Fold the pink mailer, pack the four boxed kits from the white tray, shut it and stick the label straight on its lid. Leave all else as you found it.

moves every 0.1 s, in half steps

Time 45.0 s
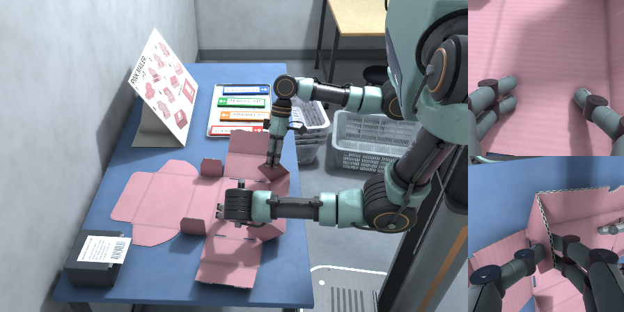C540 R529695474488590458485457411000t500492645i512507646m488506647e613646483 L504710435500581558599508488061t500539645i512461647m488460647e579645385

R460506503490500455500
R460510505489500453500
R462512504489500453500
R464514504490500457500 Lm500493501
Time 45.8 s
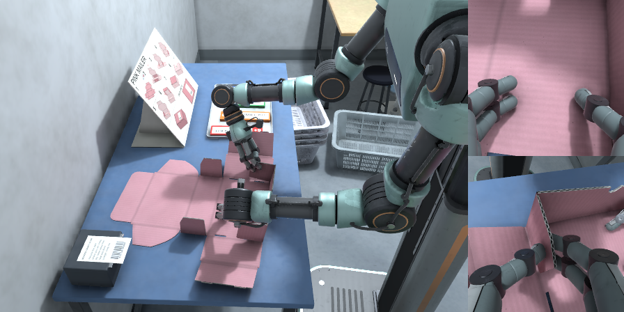C540 R517700476542574448460464416000t500492644i512507646m488506647e568636494 L504710435501581558599508488062t500540645i512461647m488461646e579645385

R485512499495500477500t500526484m500474485
R490508500496500484500
R494506499498502492500
Lt500503501
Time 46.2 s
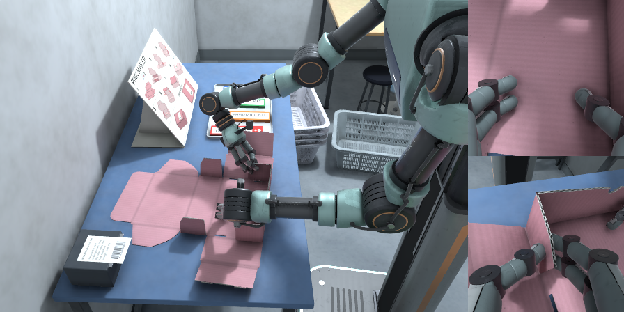C540 R515702476552567446455467417000t500492644i512507646m488506647e555626497 L503710435501581558599508488062t500541645i512461647m488462646e579645385

hold
hold
Rt500518491i500485493m500483491 Lm500492501
Rt500504498i500496498m500496498
Rt500499500i500501500m500501500 Lm500491501
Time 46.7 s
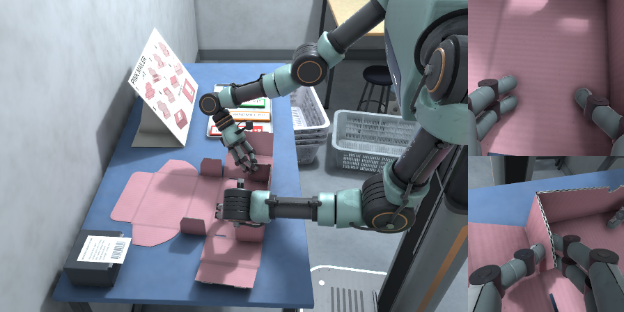C540 R515702476551567446455467417000t500491645i512508646m488507647e554626497 L503710435501581558599508488062t500540646i512461647m488462646e579645385

Rt500498500i500502500m500502500
Rt500497500i500503500m500503500
Rt500495500i500505500m500506500
Rt500489500i500509500m500511499
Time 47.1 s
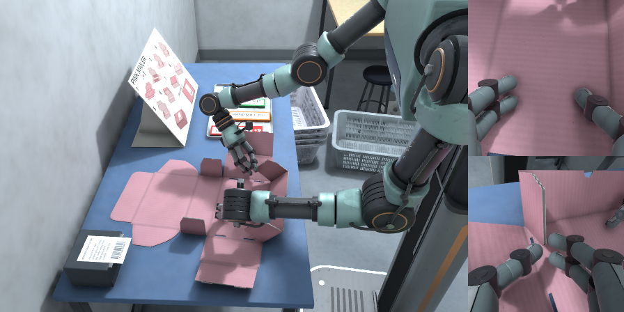C540 R515702476551567446455467417008t500487645i512512647m488512647e554626497 L503710435501581558599508488062t500540646i512461647m488461646e579645385

Rt500491500i500508500m500509499
Rt500495500
Lm500491501
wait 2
R497492503
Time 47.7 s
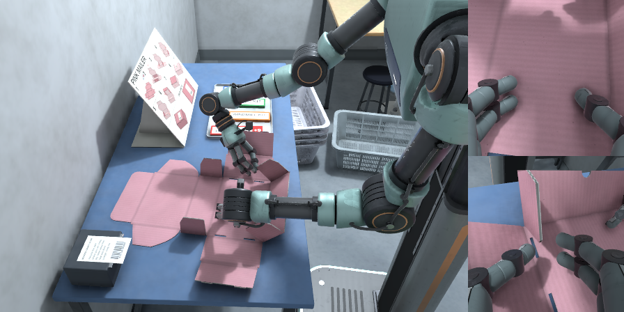C540 R515702476551567446455467417022t500480645i512519647m488519646e555626497 L503710435501581558599508488062t500540646i512461647m488461646e579645385

R486474509501500504500 Lt500502500m500490501
R469456515503500512500
R453452517505500523500
R438456514508500535500
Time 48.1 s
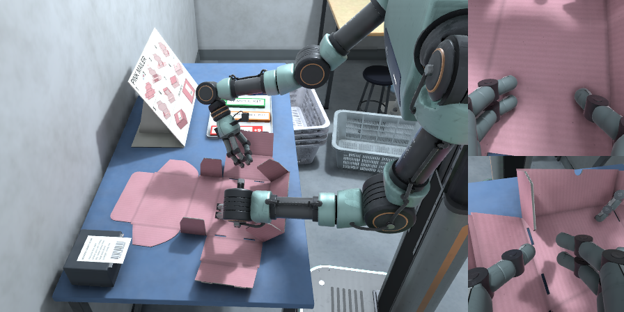C540 R508694479544573447458465417022t500480645i512519647m488519646e557628498 L504710435501581558599508488061t500540645i512461647m488461646e579645385

R425464511509500547500
R412468510509500557500
R414480509511500559500
R424494509511500557500 Lt500503501
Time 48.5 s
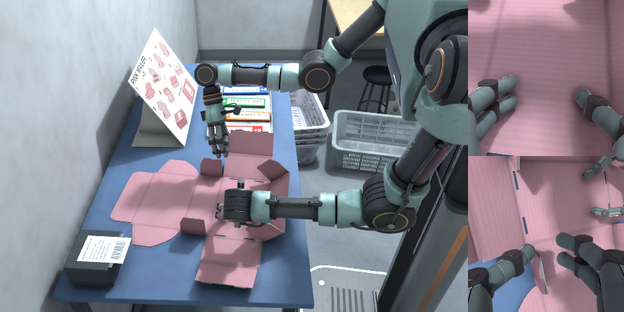C540 R490688481513587453473457414022t500480645i512519647m488519646e561631496 L504710435501581558599508488061t500540645i512461647m488461646e579645385

R440516505510500551500 Lm500491502
R458528503507500541500
R480520501503500524500
R494506501502500508500
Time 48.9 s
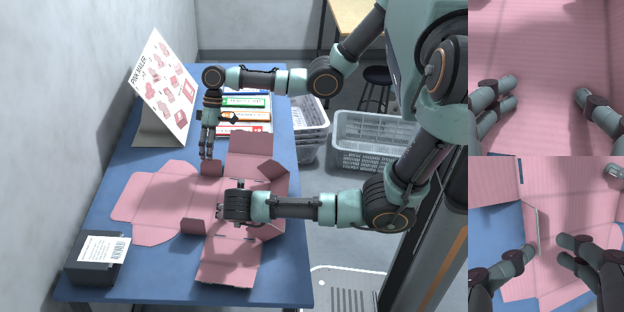C540 R480692482486590458487456411022t500480645i512519647m488519646e566635495 L503710435501581558599508488061t500540646i512461647m488461647e579645385

Lt500503500
hold
Lm500490501
R502500498
R503502497
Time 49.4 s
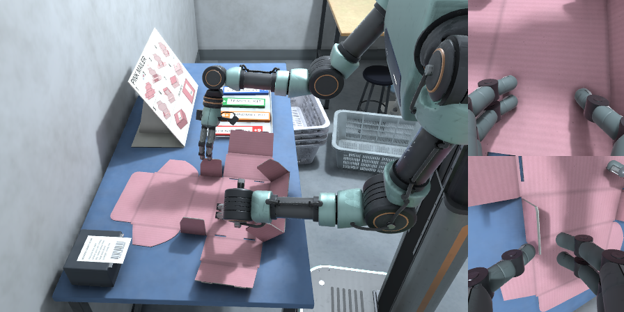C540 R480692483486590458487456411022t500480645i512519647m488519646e566635495 L503710435500581558599508488062t500540645i512461647m488461647e579646385

R503502497
hold
hold
hold
R498516500499500496500
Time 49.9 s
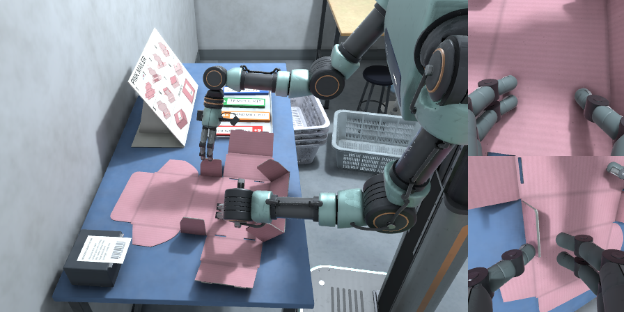C540 R480692482486590458487456411022t500480645i512519647m488519646e567635494 L504710435500581558599508488062t500540645i512461647m488461647e579646385

R494530499498500492500
R492536500498498490500
R492532500498498492500
R496520501
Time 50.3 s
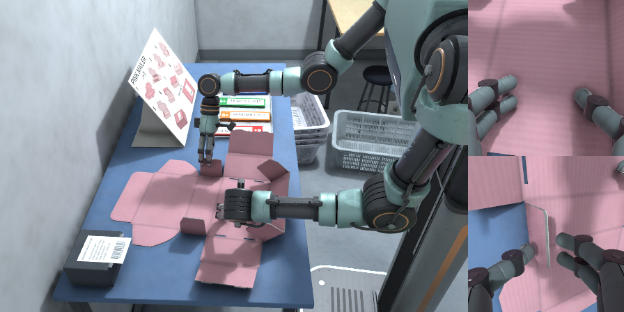C540 R479699482492590456485456412022t500480645i512519647m488519646e561632496 L503710435500581558599508488062t500540645i512461647m488461647e579646385

hold
Lt500503501m500489501
hold
Rt500503500i500496500m500496500
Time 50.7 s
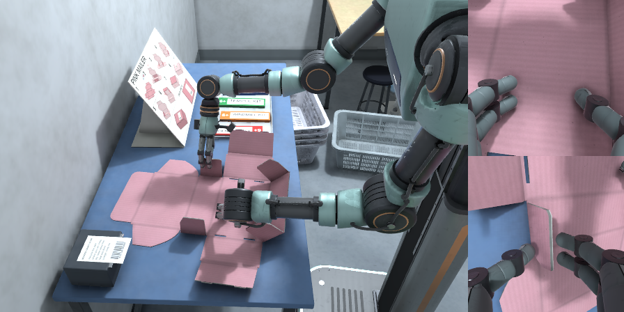C540 R479700482492590457485456412022t500480645i512519647m488519646e561631496 L504710435500581558599508488061t500540645i512461647m488461647e579646385

Rt500504500i500495500m500495500
Ri500495500
Rt500504501i500495500m500495500
Rt500504501i500495500m500495500 Lm500490500
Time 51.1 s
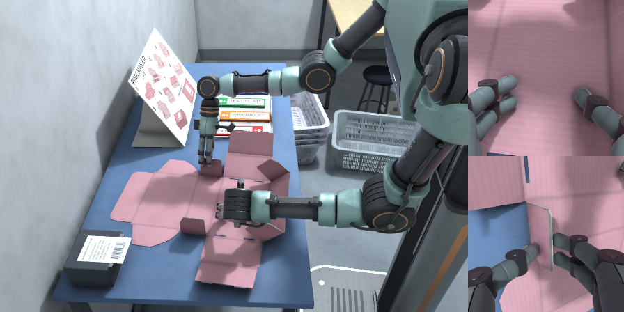C540 R479700482492590457485456412013t500484645i512513647m488514647e561631496 L504710435501581558599508488062t500540646i512461647m488461647e579645385

Rt500504500i500495500m500495500
Rt500505500i500495500m500495500 Lt500504500
Rt500506500i500495500m500495500
Ri500495500m500495500 Lt500501500m500495500
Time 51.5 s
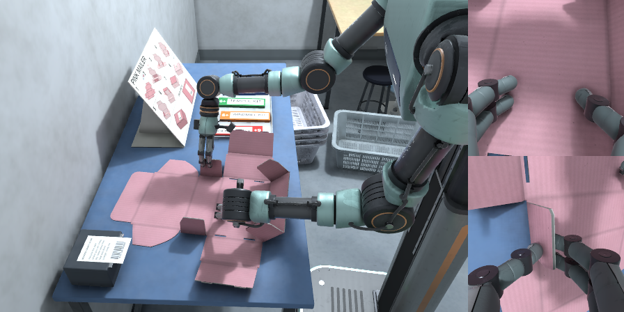C540 R479700482492590457485456412003t500489646i512508647m488509647e561631496 L503710435501581558599507488064t500541645i512461647m488457646e578645385

Rt500505497i500496498m500497498 Lt500496500i500503500m500502501
Rt500516491i500487493m500488494 Lt500492499i500506499m500506500
Rt500525484i500480488m500481489 Lm500507500
Rt500528482i500478487m500479488 Li500503500
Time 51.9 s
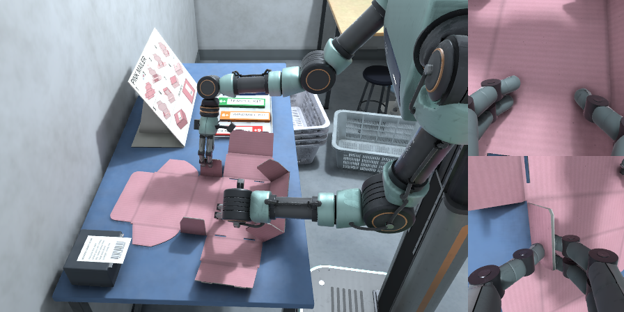C540 R479701483492590457485456412000t500491645i512506646m488507646e561631496 L503710435501581558599508488060t500539645i512466646m488457646e579645385

Rt500527483i500478488 Lt500496500i500499500
Rt500526484m500480489 Lt500498501i500497501m500505501
R502496498501500504500 Lt500499501
R505494497503500512500 Lt500500501m500504501
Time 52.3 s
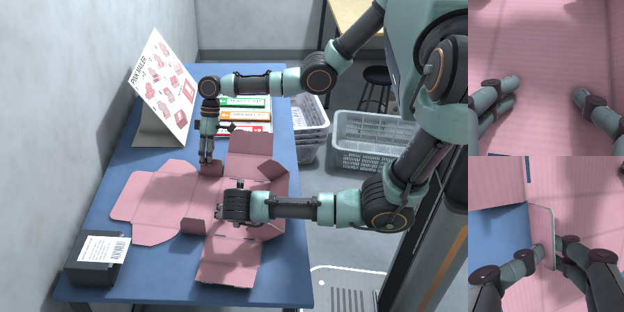C540 R479700483490590457486456411000t500492644i512506646m488506645e562632496 L503710435501581558599508487060t500538645i512464647m488458646e579645385

R513490495503500522500 Li500498500
R519486494505500530500
R525486494506500536500 Lm500503500
R527486494505500540500 Lt500501500
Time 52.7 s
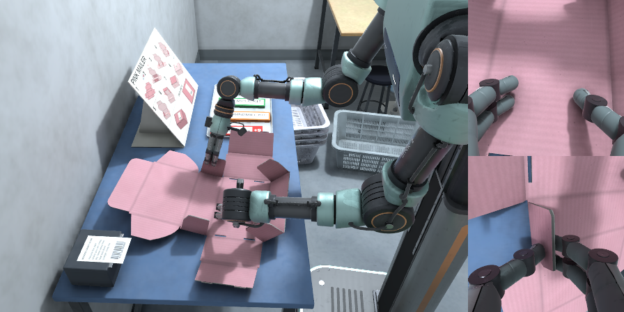C540 R483698482469587461495458409000t500492644i512506646m488506645e577641492 L503710435501581558599508487061t500538645i512463647m488458646e579645385

R531488493505500542500 Li500499500
R535490490506500546500 Lm500502501
R539492489510498551500
R541496491509498549500
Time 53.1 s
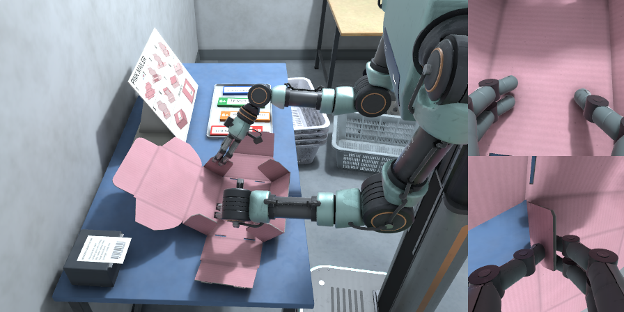C540 R490696480441573466510465407000t500492644i512506646m488506645e599646487 L503710435501581558599508487062t500539645i512462647m488458646e578645385

R543498490506500534500
R543502490502500516500
R541506491
R543512490
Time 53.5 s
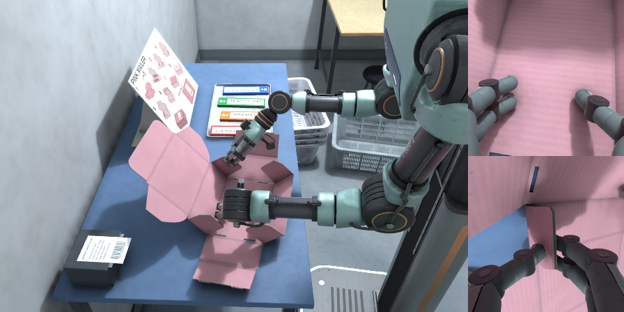C540 R497696479432566468513468406000t500492644i512506647m488506645e613646484 L503710435501581558599508487062t500540645i512462647m488461646e579645385

R543520490
R541528489
R537532490t500524485i500477486
R533534491
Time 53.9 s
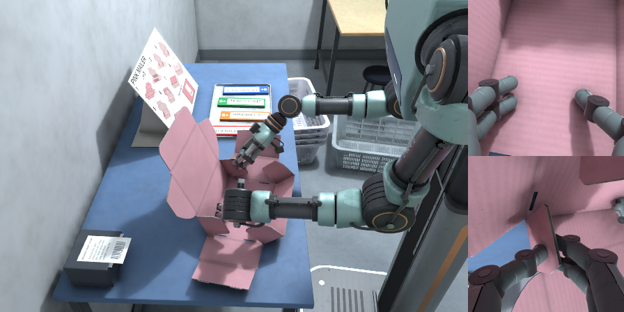C540 R504699478431565468513468406000t500495642i512508647m488507646e620645483 L504710435501581558599508487061t500540645i512462647m488461646e578645385

R525536494t500522488i500475485m500478488
R518536496t500520489i500474484m500477488
R514530497
R507524496t500517491i500472483m500475487
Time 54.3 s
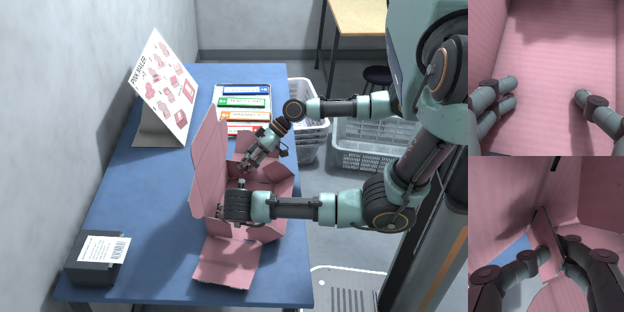C540 R507702477431565467514468406000t500497641i512509647m488509646e622645483 L504710435501581558599508487061t500539645i512462647m488460646e578645385

hold
hold
L505490493499504496500
Rt500516492i500471482 L506462488503508497500
